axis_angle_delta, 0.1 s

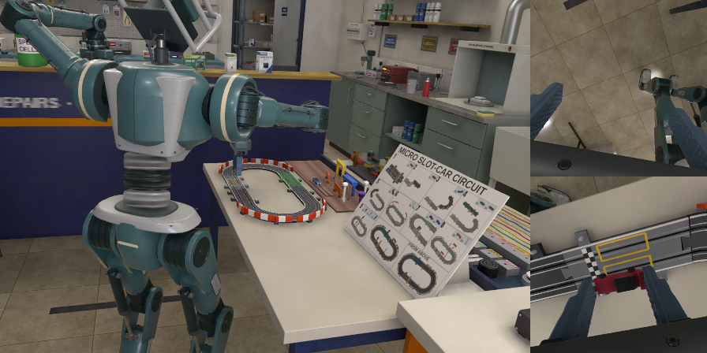R 405 -83 52, 0 0 -100, 84 54 0, 49. L 326 445 320, 0 0 -100, 0 -100 0, 110. Base. Camera -1078 -675 581, 90 29 -33, 33 -94 6

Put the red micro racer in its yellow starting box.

right position: -0.3 2.4 -1.9; rotation: -0.05 0.00 1.00 1.2; gripper: 3.8
left position: 0.0 0.0 0.0
